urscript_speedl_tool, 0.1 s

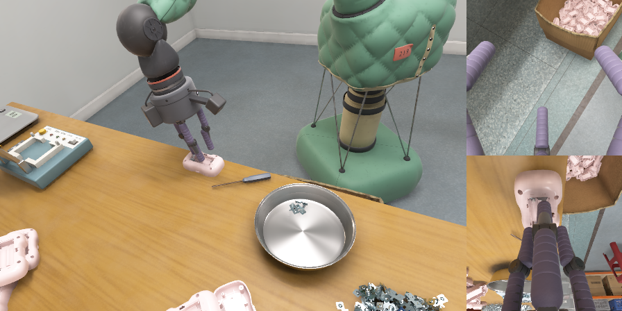R -122 380 435, 18 98 -10, -2 11 99, 29. L 694 315 496, -73 62 -29, -45 -13 88, 102. Camera 1171, -10 68 73, 99 14 0

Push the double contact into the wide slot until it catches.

speedl(in_tool([0.003, 0.003, 0.007, 0.00, 0.00, 0.00]), a=5) # right
rq_move(183) # right
speedl(in_tool([0.000, 0.000, 0.000, 0.00, 0.00, 0.00]), a=5) # left
rq_move(0) # left
